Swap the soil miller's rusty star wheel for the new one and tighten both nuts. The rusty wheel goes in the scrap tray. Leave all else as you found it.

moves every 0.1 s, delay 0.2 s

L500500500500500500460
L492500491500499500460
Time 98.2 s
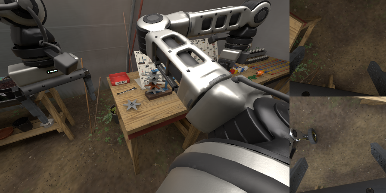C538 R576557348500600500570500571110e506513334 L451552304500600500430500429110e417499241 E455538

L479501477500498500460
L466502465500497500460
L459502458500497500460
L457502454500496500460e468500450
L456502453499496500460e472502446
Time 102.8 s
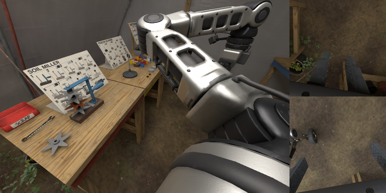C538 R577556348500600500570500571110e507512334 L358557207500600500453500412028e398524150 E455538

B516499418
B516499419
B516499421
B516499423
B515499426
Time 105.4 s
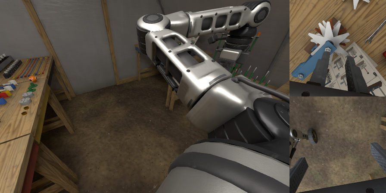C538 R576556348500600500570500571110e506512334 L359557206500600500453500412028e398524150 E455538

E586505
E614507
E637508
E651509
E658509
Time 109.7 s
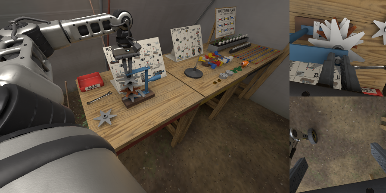C543 R623555158500600500574500433110e607511227 L480572372500600500416500446012e421524331 E542543

L500500500500446500500
L500500500500446500500
L500500500500447499500e498497498
L500500500500447499500
L500500501500447500500
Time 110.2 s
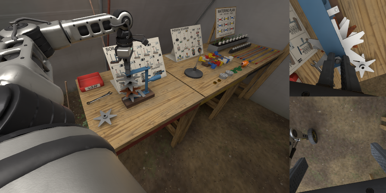C543 R623555158500600500574500433110e607511227 L480572372500600500503500400012e421525331 E543543

L500500501500447500500
L500500501500447500500
L500500501500446500500
L500500501500446500500
L500500501500447500500
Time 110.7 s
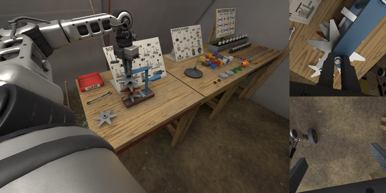C543 R623555158500600500574500433110e607511228 L480572372500600500587500450012e421524331 E542543

L500500501501447500500e501496500
L500500501501446500500
L500500501500447500500
L500500501500447500500
L500500501500446500500
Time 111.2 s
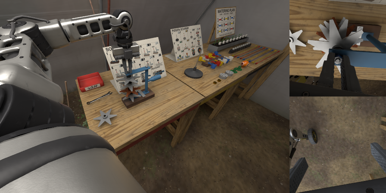C543 R623555158500600500574500433110e607511228 L480572372500600500587500549012e421523331 E542543

L499500501500450500500
L499500501500470500500
L499500501500490500500
hold
hold
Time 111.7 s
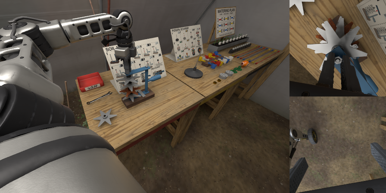C543 R623555158500600500574500433110e607511228 L480572372500600500528500596012e421524331 E542543

L499500501500500500510
hold
hold
hold
L500500499500505500500
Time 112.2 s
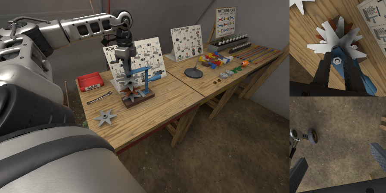C543 R623555158500600500574500433110e607511227 L480572372500600500527500596022e421524331 E542543

L500500500500525500500
L500500500500546500500
L501500500500555500500e501497500
L500500500501556500500
L500499500501556500500
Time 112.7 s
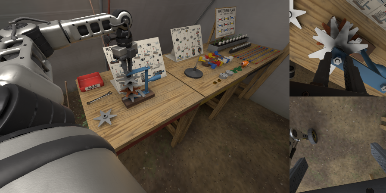C543 R623555158500600500574500433110e607511227 L480572372500600500569500573022e421524331 E542543

L500500500500557501500
L500500500500557501500
L500500500500557500500
L500500500500557500500e499498499
L500500500500556500500
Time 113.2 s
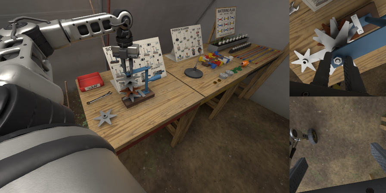C543 R623554158500600500574500433110e607510227 L480572372500600500596500473022e421524331 E542543

L500500500500556500500
L500501500500557500500
L500500500500557500500
L500500500500557501500
L500500500500557501500e501497500
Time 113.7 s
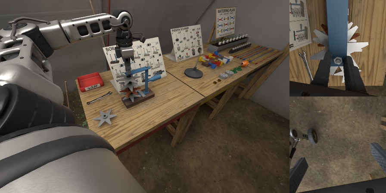C543 R623555158500600500574500433110e607511227 L480572372500600500510500400022e421525331 E543543

L500500500500556500500
L500499500499556500500
L500500500499557500500
L500500500500557500500
L500500500500556500500
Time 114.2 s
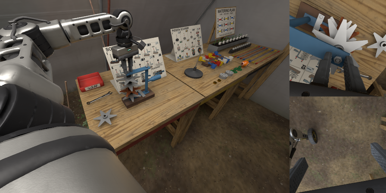C543 R623554158500600500574500433110e607511227 L480572372500600500423500436022e421524331 E543543

L500500500500556500500e499498499
L500500500500557500500
L500500500500557500500
L500501500500553501500
L500500500500533500500
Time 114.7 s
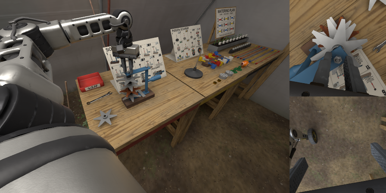C543 R623555158500600500574500433110e607511227 L480572372500600500408500539022e421524331 E542543

L500500500500511500478
hold
hold
hold
L500500500500496500500
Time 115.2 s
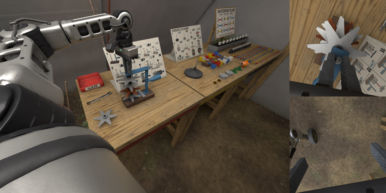C543 R623555158500600500574500433110e607511228 L480572372500600500431500572012e421525331 E542543

L500500500500476500500
L500500500500454500500
L500500500500445500500e501497500
L500500500500444500500
L500500500500443500500
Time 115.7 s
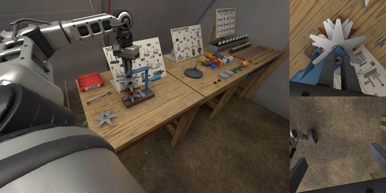C543 R623555158500600500574500433110e607511227 L480572372500600500405500532012e421525331 E543543

L500500500500443500500
L500500500500443500500
L500500500501443500500
L500500500501444500500e498497498
L500500500500444500500
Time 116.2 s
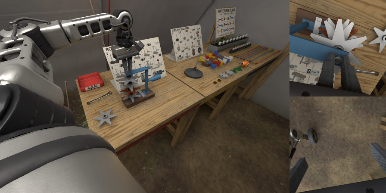C543 R623555158500600500574500433110e607511227 L480572372500600500428500431012e421525331 E543543

L500500500500443500500
L500500500500443500500
L500500501500443499500
L500500501500443500500
L500500501500443500500
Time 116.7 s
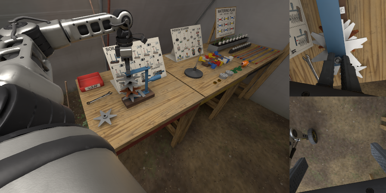C543 R623555158500600500574500433110e607511227 L480572372500600500528500404012e421524331 E543543

L500500501501443500500e499498499
L500500501501444500500
L500500501501444500500
L500500501500443500500
L500500501500443500500
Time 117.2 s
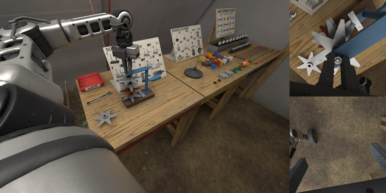C543 R623555158500600500574500433110e607511228 L480572372500600500600500491012e421524331 E543543

L500500501500443500500e501497500
L500500501500443500500
L500500501501443500500
L500500501501448500500
L500500501500468500500
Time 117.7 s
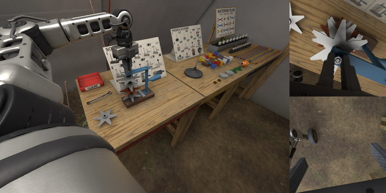C543 R623554158500600500574500433110e607511228 L480571372500600500554500584012e421524331 E542543

L500500501500489500500
L500500501500498500500
hold
L500500501500501500510
hold
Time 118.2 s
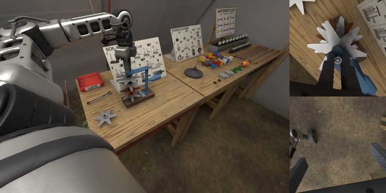C543 R623554158500600500574500433110e607511228 L480571372500600500527500596012e421524331 E542543

hold
hold
L500500499500504500500
L500500499500524500500
L499500500500546500500
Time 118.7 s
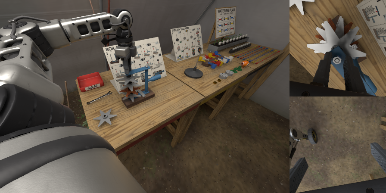C543 R623554158500600500574500433110e607511227 L480571372500600500528500596022e421524331 E542543

L499500500500555500500e501496500
L500500500500556500500
L501500500500557500500
L500501500500557500500
L500500500500556500500
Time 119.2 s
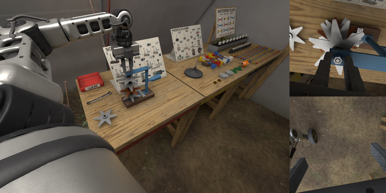C543 R623554158500600500574500433110e607511227 L480571372500600500596500527022e421523331 E542543

L500499500500556500500
L500500500500557500500
L500500500500557500500
L500500500500557500500e499498499
L500500500500557500500
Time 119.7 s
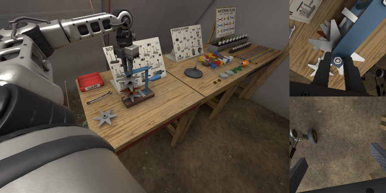C543 R623554158500600500574500433110e607511227 L480571372500600500576500435022e421524331 E542543

L500500500500557500500
L500501500500556500500
L500500500500556500500
L500500500500557500500
L500500500500557500500e501497500
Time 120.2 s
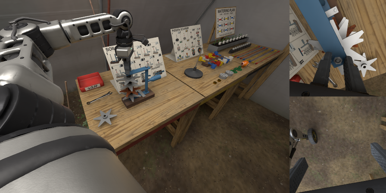C543 R623555158500600500574500433110e607511227 L480572372500600500478500403022e421524331 E542543

L500500500500557500500
L500499500500557500500
L499500500500556501500
L500500500500556500500
L500500500500557500500
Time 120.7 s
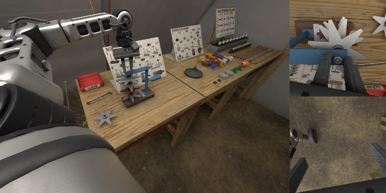C543 R623554158500600500574500433110e607511227 L480571372500600500401500486022e421524331 E542543

L500500500500557500500e501497500
L500500500500553501500
L500500500500532500500
L500501500500511500478
hold
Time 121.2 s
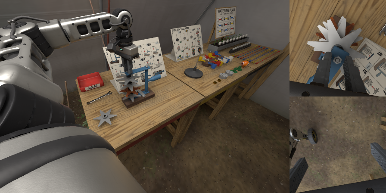C543 R623554158500600500574500433110e607511227 L480571372500600500428500569022e421524331 E543543

hold
hold
L500500501500495500500
L500500501500475500500
L500500501500454500500
L500500501500445500500
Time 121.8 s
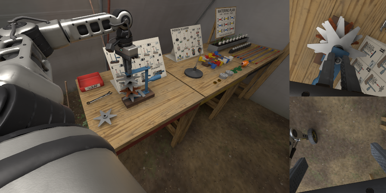C543 R623554158500600500574500433110e607511227 L480571372500600500429500570012e421524331 E542543

L500500501500443500500
L500500501500443500500
L500500501500443500500e499498499
L500500501501443500500
L500500501501443500500
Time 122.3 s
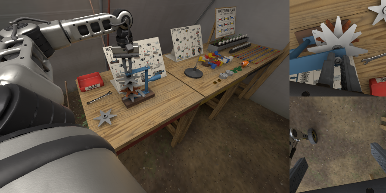C543 R623554158500600500574500433110e607510227 L480571372500600500405500468012e421524331 E543543

L500500501500443500500
L500500501500443500500
L500500501501444500500e498497498
L500500501501444500500
L500500501501443500500
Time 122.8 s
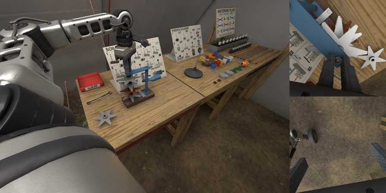C543 R623555158500600500574500433110e607511228 L480572372500600500474499403012e421525331 E542543

L500500500500443500500
L500500500500443500500
L500500500501443500500
L500500501501443500500e499498499
L500500501500444500500
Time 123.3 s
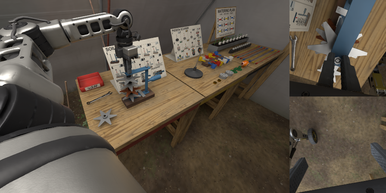C543 R623555158500600500574500433110e607511227 L480571372500600500574500432012e421524331 E542543

L500500501500444500500
L500500500500443500500
L500500500500443500500
L500500500500443500500e501497500
L500500501501443500500
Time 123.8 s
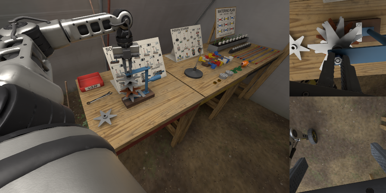C543 R623555158500600500574500433110e607511227 L480572372500600500594500534012e421524331 E542543

L500500501501447500500
L500500501500468500500
L500500500500489500500
hold
hold
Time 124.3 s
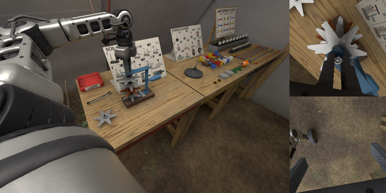C543 R623554158500600500574500433110e607511227 L480571372500600500529500596012e421523331 E543543

L500500501500501500510
hold
L500500500
hold
L500500500500504500500
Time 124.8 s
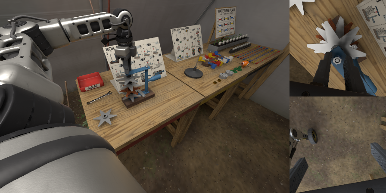C543 R623554158500600500574500433110e607510227 L480571372500600500528500596022e421523331 E542543

L500500500500524500500
L500500500500545500500
L500500500500555500500
L500500500500557500500e499498499
L499500500500557500500
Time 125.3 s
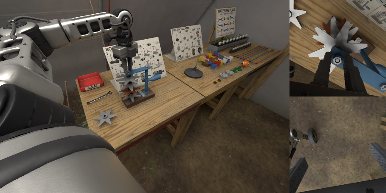C543 R623554158500600500574500433110e607510227 L480571372500600500568500573022e421524331 E542543

L500500500500557500500
L500500500500556500500
L500500500500556500500
L500500500500557500500
L500500500500557500500e501497500
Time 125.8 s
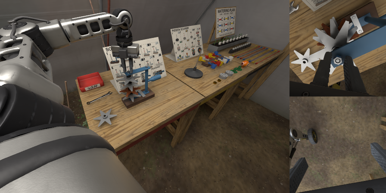C543 R623555158500600500574500433110e607511227 L480571372500600500596500473022e421524331 E542543

L500500500500556500500
L500499500500557500500
L500500500500557500500
L500500500500556500500
L500500500500556500500
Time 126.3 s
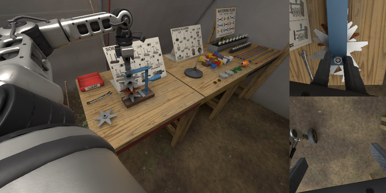C543 R623554158500600500574500433110e607511227 L480571372500600500520500402022e421524331 E542543

L500500500500557500500
L500500500500557500500e499498499
L500501500500557500500
L500500500500557500500
L500500500500556501500
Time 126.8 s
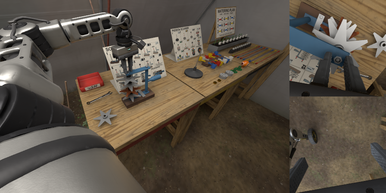C543 R623555158500600500574500433110e607511227 L480571372500600500423500436022e421524331 E542543

L500500500500556500500
L500500500500557500500
L500500500500557500500e501497500
L500500500500553500500
L500499500500532500500
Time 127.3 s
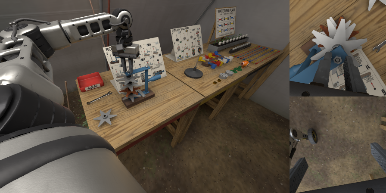C543 R623555158500600500574500433110e607511227 L480571372500600500413500549022e421524331 E543543

L499501500500511501478
hold
hold
hold
L500500501500495500500
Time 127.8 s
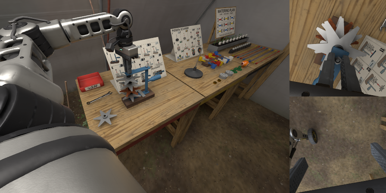C543 R623555158500600500574500433110e607511228 L480571372500600500431500572012e421524331 E542543

L500500501500475500500
L500500501500454500500
L500500501501445500500
L500500501501443500500
L500500501500442499500e499498499
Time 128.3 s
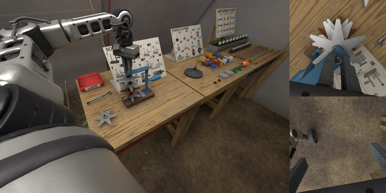C543 R623554158500600500574500433110e607511227 L480571372500600500406500533012e421524331 E542543

L500500501500443499500
L500500501501443500500
L500500501501443500500
L500500501500443500500
L500500501500443500500
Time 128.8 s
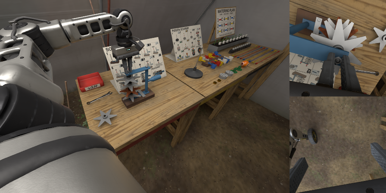C543 R623555158500600500574500433110e607511228 L480571372500600500428500431012e421524331 E543543

L500500501501443500500e498497498
L500500501501444500500
L500500501500444500500
L500500500500443500500
L500500500501443500500
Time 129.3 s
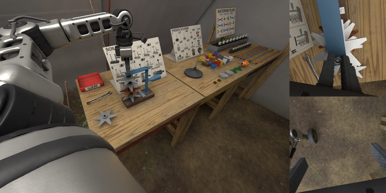C543 R623555158500600500574500433110e607511228 L480571372500600500527500404012e421524331 E542543

L500500500501443500500
L500500500500443500500e501496500
L500500500500444500500
L500500500500444500500
L500500500500443500500
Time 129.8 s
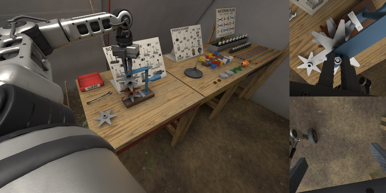C543 R623555158500600500574500433110e607511227 L480571372500600500598500480012e421524331 E543543

L500500500500443500500
L500500500500443500500
L500500500500443500500
L500500500500448500500
L500500500500468500500
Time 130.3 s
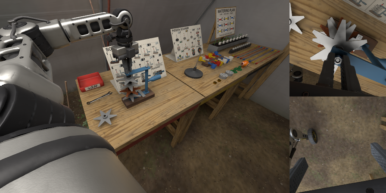C543 R623555158500600500574500433110e607511227 L480571372500600500563500578012e421524331 E542543

L500500500500489500500
L500500500500498500500
hold
L500500500500500500510
hold
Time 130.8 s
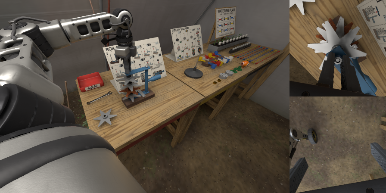C543 R623555158500600500574500433110e607511227 L480571372500600500527500596012e421524331 E542543

hold
hold
L500500500500504500500e501496500
L500500500500524500500e499497499
L500499500500546500500
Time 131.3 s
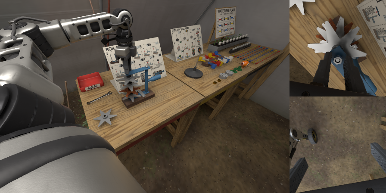C543 R623555158500600500574500433110e607511227 L480571372500600500528500596022e421524331 E542543

L499500500500555500500
L500500501500557500500
L500500500500557500500
L500500500500557500500e499498499
L500500500500557500500
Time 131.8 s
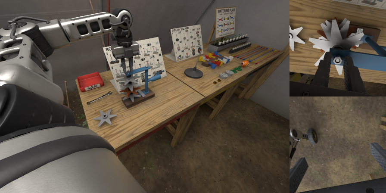C543 R623555158500600500574500433110e607511227 L480571372500600500593500537022e421524331 E543543

L500500500500556500500
L500500500500556500500
L500500500500557500500
L500500500500557500500
L500500500500557500500e501497500
